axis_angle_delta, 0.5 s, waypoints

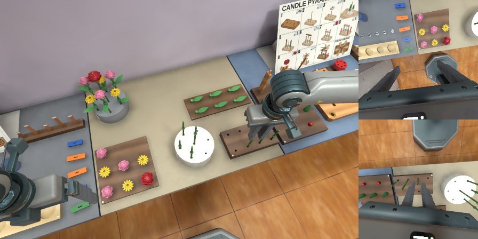R 510 -229 137, 0 0 -100, 20 98 0, 22. L 442 354 245, 0 0 -100, 0 -100 0, 128. Base. Camera 298 90 793, 47 -12 -88, -29 -96 -2

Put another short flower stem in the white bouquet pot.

right position: 0.3 0.0 -5.4
left position: 0.0 0.0 0.0; rotation: -0.94 0.35 0.01 0.1
base: 0.0 0.0 0.0
